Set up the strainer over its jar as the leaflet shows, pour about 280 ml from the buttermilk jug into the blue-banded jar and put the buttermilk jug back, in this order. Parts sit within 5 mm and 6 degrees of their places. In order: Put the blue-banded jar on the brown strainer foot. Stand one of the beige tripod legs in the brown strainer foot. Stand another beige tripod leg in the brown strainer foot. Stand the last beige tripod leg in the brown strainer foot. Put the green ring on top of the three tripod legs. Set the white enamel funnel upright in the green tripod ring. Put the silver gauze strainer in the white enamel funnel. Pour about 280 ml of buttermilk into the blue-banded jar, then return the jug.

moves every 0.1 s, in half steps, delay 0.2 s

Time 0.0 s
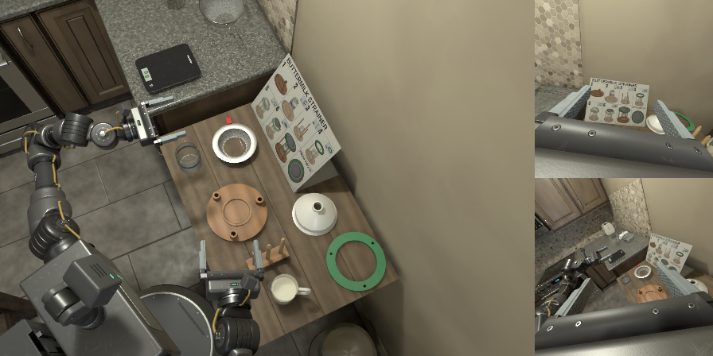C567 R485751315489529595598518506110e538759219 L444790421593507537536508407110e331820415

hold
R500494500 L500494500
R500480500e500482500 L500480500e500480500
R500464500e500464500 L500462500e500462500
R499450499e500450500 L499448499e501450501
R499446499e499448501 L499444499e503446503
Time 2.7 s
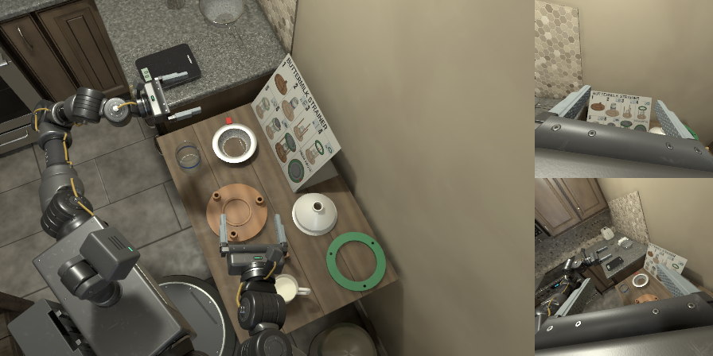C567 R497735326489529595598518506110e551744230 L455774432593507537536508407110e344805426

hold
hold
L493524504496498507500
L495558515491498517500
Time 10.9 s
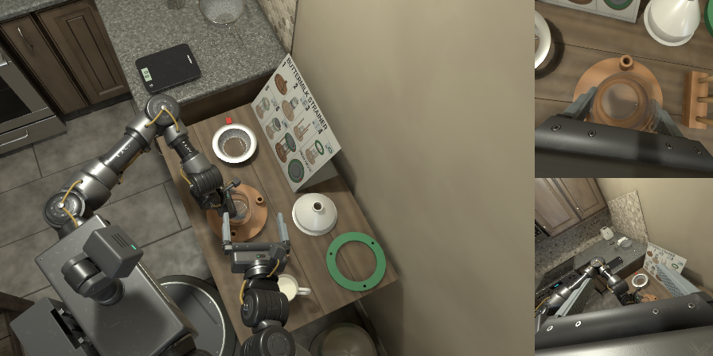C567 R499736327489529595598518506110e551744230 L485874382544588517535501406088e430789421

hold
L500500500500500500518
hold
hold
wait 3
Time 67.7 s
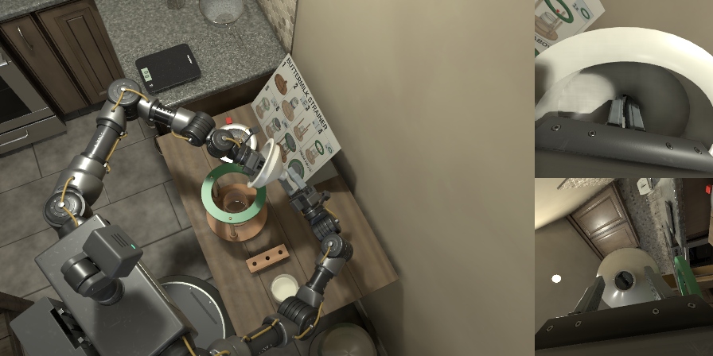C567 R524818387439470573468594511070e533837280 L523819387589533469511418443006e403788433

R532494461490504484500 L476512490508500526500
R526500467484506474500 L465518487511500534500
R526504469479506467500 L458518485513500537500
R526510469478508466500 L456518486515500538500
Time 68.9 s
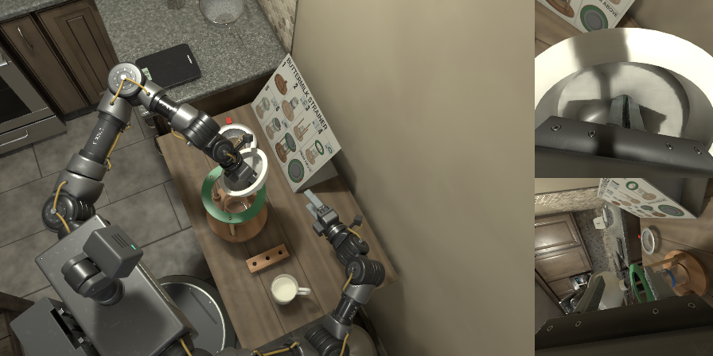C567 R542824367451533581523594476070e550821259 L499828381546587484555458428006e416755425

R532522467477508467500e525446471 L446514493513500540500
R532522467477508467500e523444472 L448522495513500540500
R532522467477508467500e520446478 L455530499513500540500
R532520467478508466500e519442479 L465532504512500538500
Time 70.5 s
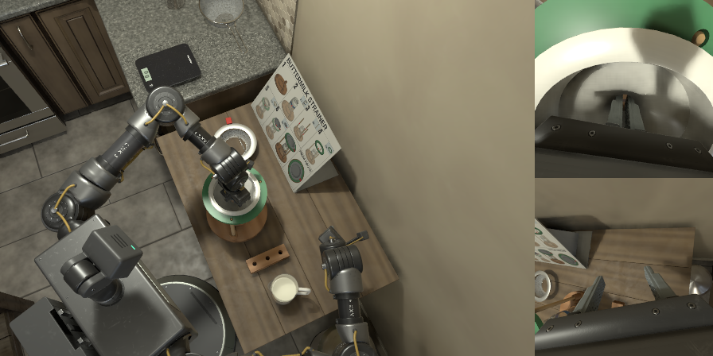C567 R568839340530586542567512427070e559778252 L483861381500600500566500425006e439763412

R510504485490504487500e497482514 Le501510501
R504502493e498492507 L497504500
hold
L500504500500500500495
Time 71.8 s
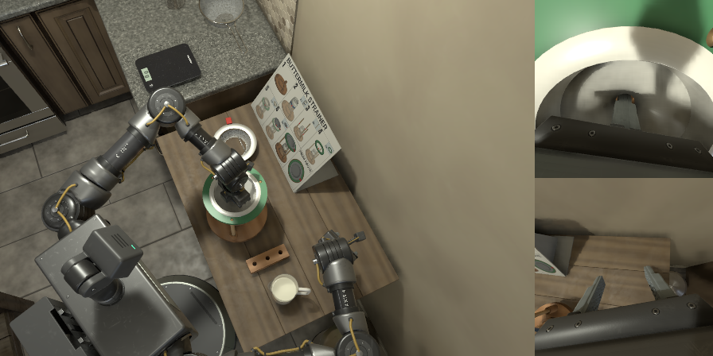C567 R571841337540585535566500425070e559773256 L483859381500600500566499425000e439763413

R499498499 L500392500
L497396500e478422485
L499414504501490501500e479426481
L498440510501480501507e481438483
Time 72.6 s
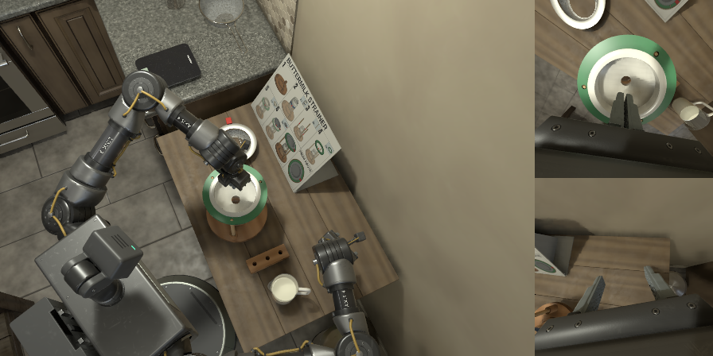C567 R571840337540585535566500425070e559773255 L483830383500600500577500436008e431741410

L489506552500460500500
L489508549500460500507
L489510549500460500500
L488514551500460500508
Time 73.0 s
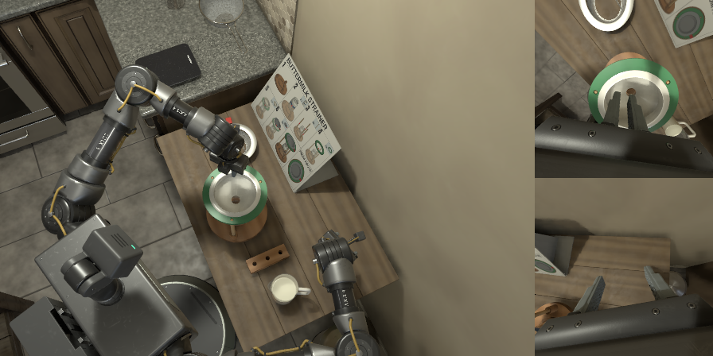C567 R571840337540585535566500425070e559773255 L480830395500600499593500463021e425743415

L489516549500460500500
L489518549501460501508
L491518548501460501500
L491518548501460499509e483506511
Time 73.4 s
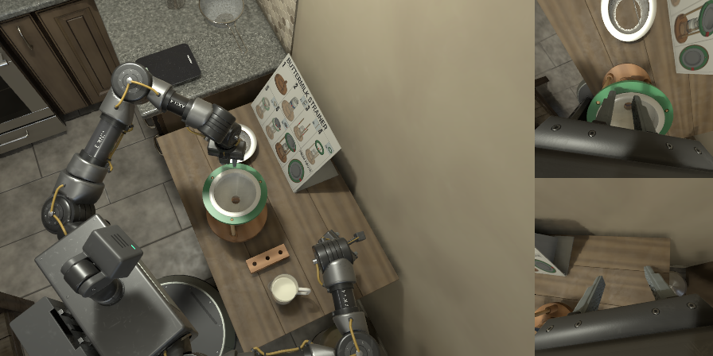C567 R571840337540585535566500425070e559773255 L478833404500600499599500487035e421746418

L489520546501460499500e484504510
L488520548500460500508
L489522546500460500500
L491524545500460500507
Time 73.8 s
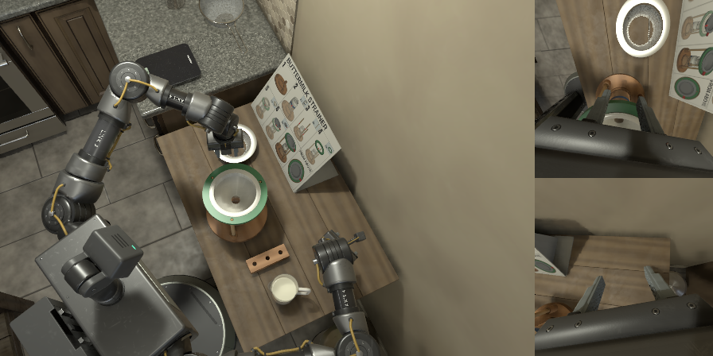C567 R571840337540585535566500425070e559773255 L476837414500600500598500518054e418749422

L491526545500460500500
L491524545500460500506
L489526544500460500500
L489526544501460499505
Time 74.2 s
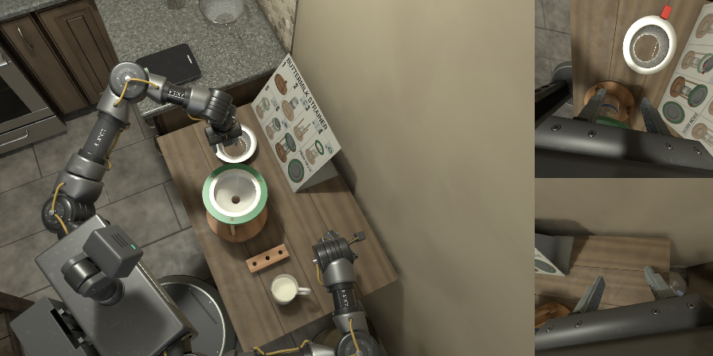C567 R571840337540585535566500425070e559773255 L474842423500600499590500544067e415754424

L489530544503460500500
L492530544501460501500
L491530542500460500500
L492530541500460500503
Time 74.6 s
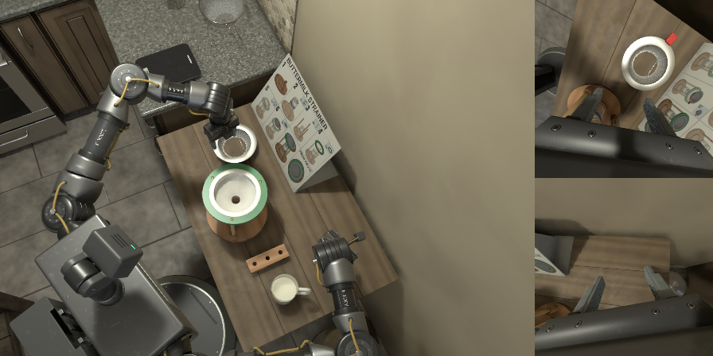C567 R571840337540585535566500425070e559773255 L472848432500600500574500567072e414759427

L491532539500460500500
L492532541500460500500
L491532539501460499500e501522504
L491532539501460499500
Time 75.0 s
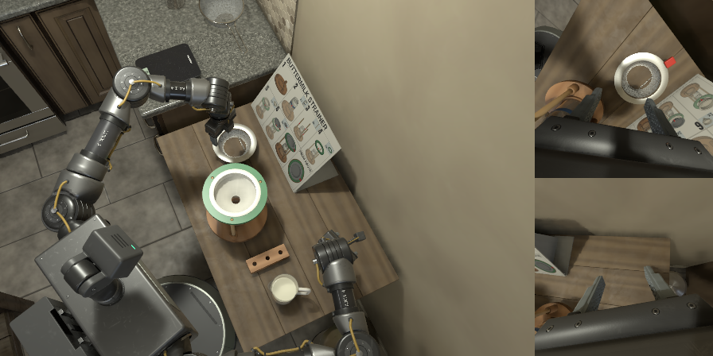C567 R571840337540585535566500425070e559773255 L470854439500600500555501583075e414764428

L491532539500460500500
L491534539500458500500
L492534538500460500500
L491534539501460499500
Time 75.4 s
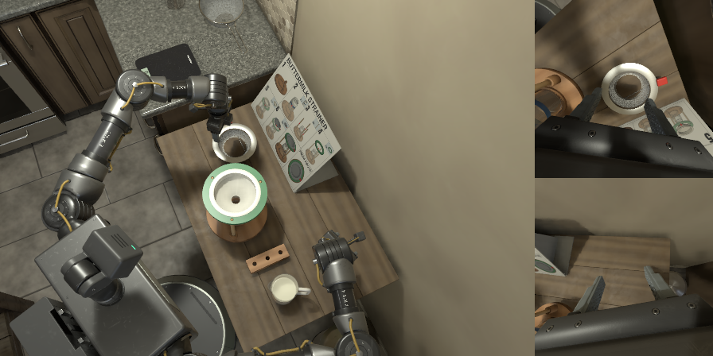C567 R571840337540585535566500425070e559773255 L468860447500600499530501595075e414769429

L491534539501460499500
L491536539501460501500
L494534537500460500500
L492534535500462500500
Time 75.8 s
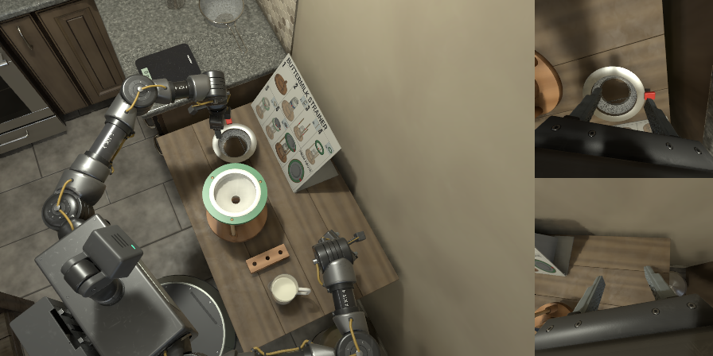C567 R571840337540585535566500425070e559773255 L466868456500600500499500600075e416777429

L494526528501470499500
L495520521501478501500
hold
L500502503500496500500
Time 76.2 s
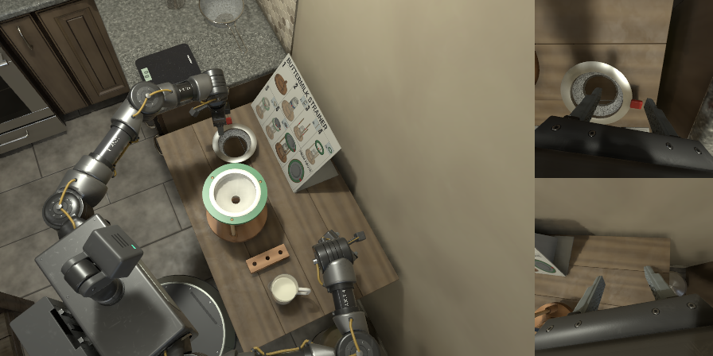C567 R571840337540585535566500425070e559773255 L465874462500600500477500597075e419783427

hold
hold
hold
B504500500
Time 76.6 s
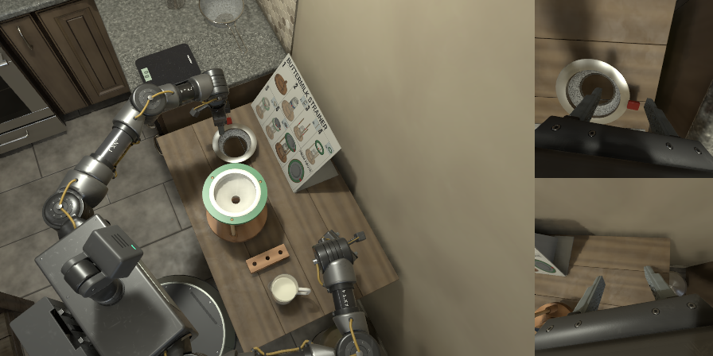C567 R571840337540585535566500425070e559773255 L465874462500600500475500597075e420783427

B515500500
B527500500
L504506504 B532500500
B524500500
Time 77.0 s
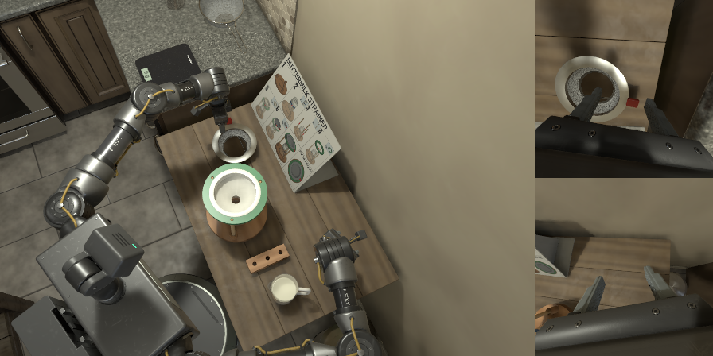C567 R574840340540585535566500425070e563773259 L469873465500600500475500597075e423783431

hold
hold
hold
hold
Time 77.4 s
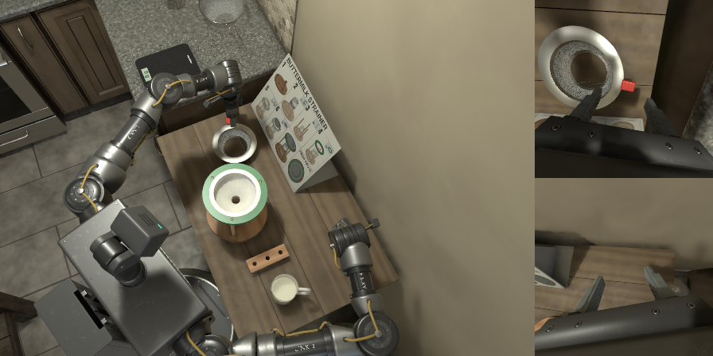C567 R582842347539586534566500425070e568773263 L476875472499600499475501597075e427783435

hold
hold
hold
hold
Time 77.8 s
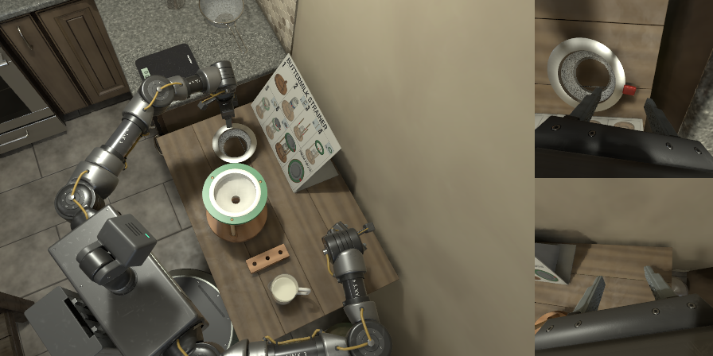C567 R579840344540585535566500425070e567773263 L473873469500600500475500597075e428783435

hold
hold
hold
L501520501
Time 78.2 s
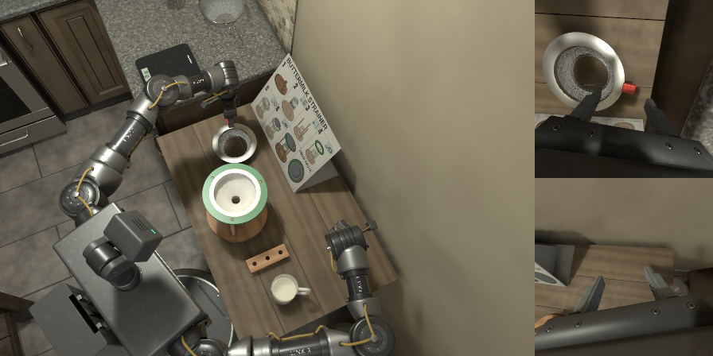C567 R579840345540585535566500425070e567773263 L473874470500600500475500597075e428784435

L501540501500498500500
L499554499
L497554497
L497544497
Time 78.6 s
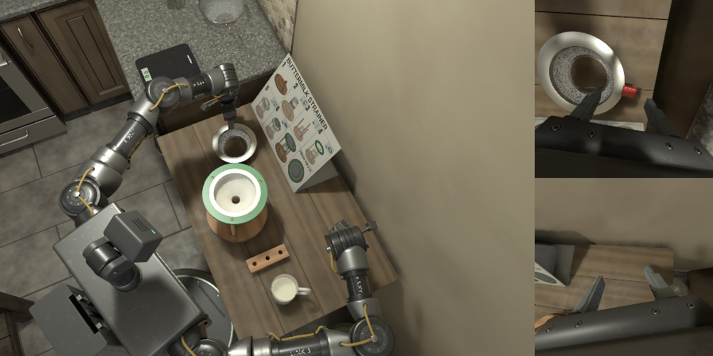C567 R580841345540585535566500425070e567773263 L474880470500600500475500597075e429788434

L500532500
L501522501
L500518500
L500510500
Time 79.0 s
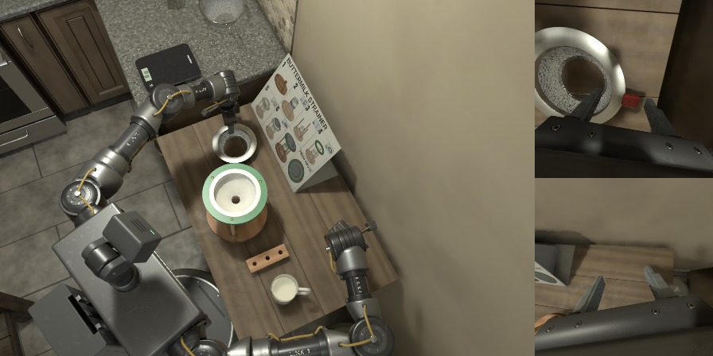C567 R580841345540585535566500425070e567773263 L473888470500600500475500597075e431793433

hold
hold
L500500500500498500460
L500500500500498500460
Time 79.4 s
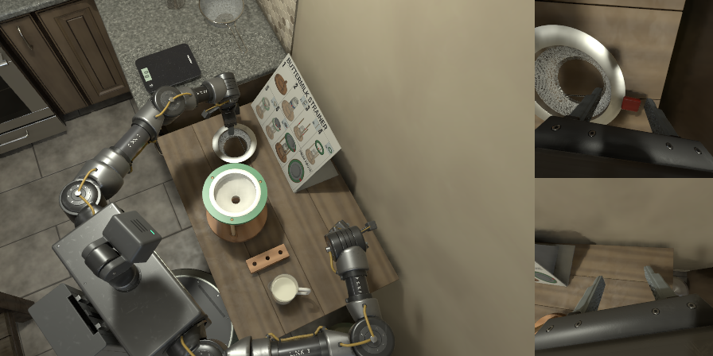C567 R580840345540585535566500425070e567773263 L473889470500600500475500597075e431794432

L500500500500500500460
L500498500500500500460
L500500500500500500490
L500500500501500501490
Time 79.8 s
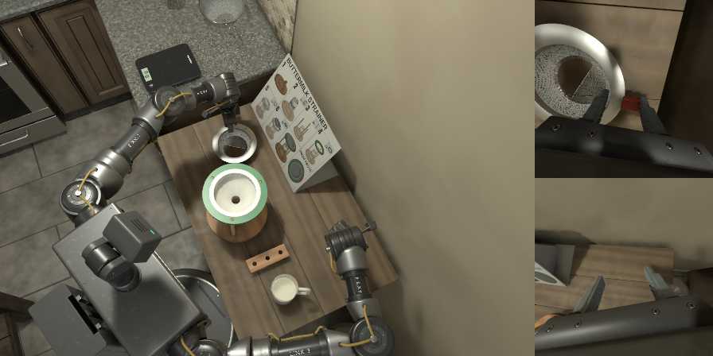C567 R580840345540585535566500425070e567773263 L473889470500600500474500597051e431794432

L500500500501500501490
hold
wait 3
L499482501
L499460501
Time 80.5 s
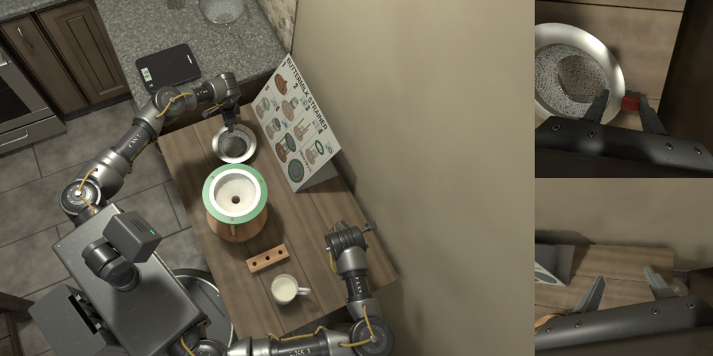C567 R580840345540585535566500425070e567773263 L473889470500600500474500596051e432794432

L503440500501504499500
L502436496499508499500
L506438494499520499500
L513444490497530500500
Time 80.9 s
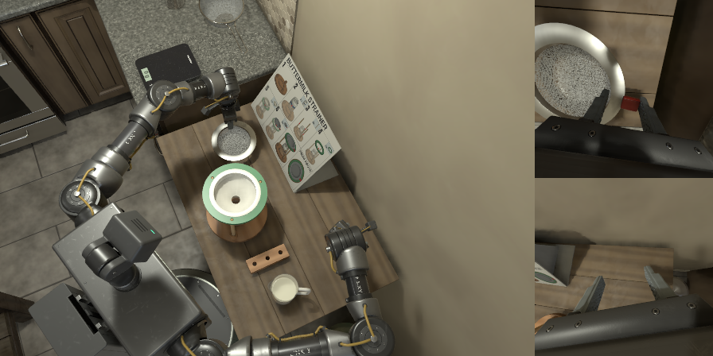C567 R580840345540585535566500425070e567773263 L474879470500600501476499597051e428787434

L516448485499538501500
L519444479499540501500
L519444474500540500500e502452496
L518446472500540500500e502450496
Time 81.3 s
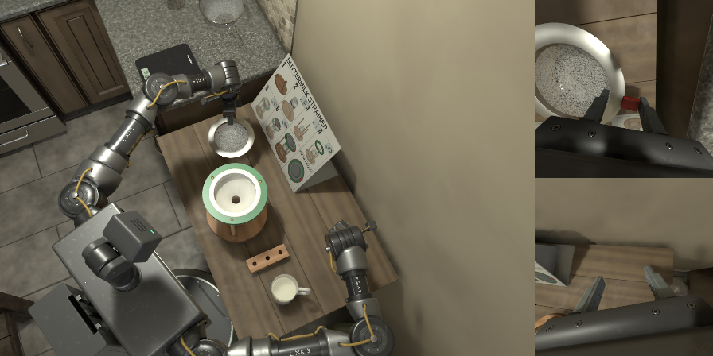C567 R580841345540585535566500425070e567773263 L476870468500600500497500600051e428781435

L518446469499540501500
L518446469497540500500
L519448465497540500500
L518450466499540501500
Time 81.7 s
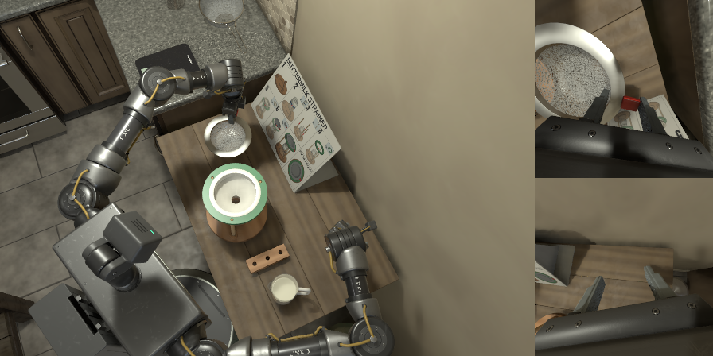C567 R580840345540585535566500425070e567773263 L480857461500600500528500596051e429770433

L518450464499540501500
L518450461500542500500
L516450456499540499500
L515450455499540501500
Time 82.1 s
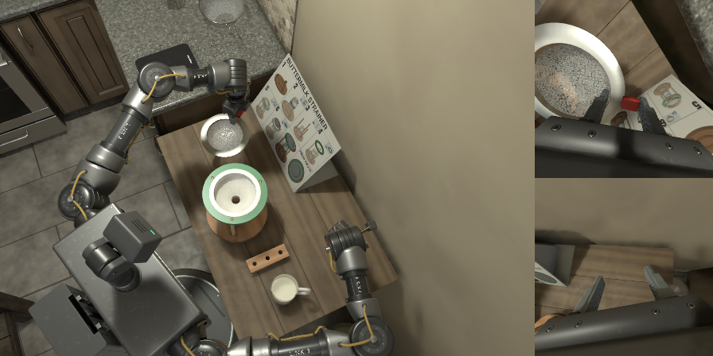C567 R580841345540585535566500425070e567773263 L484848454499600500554501584051e430762432

L515450452499540501500
L515454452499540501500
L514456451499540501500
L514456448499542501500e510454479
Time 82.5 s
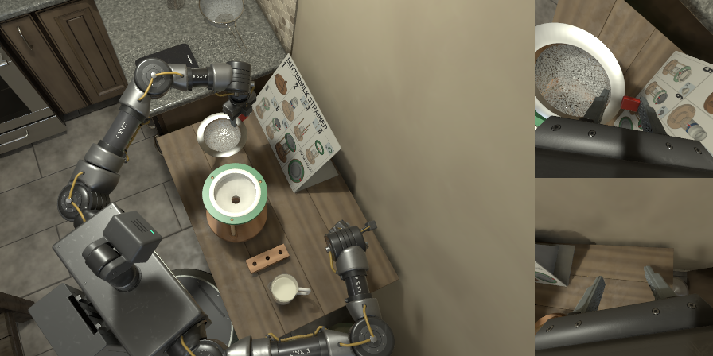C567 R580840345540585535566500425070e567773263 L487838445499600500575501566051e430754429

L514456445499542501500e508444473
L511458442499540501500e508446473
L511462439499540501500e506458475
L510466438499540501500e506464477
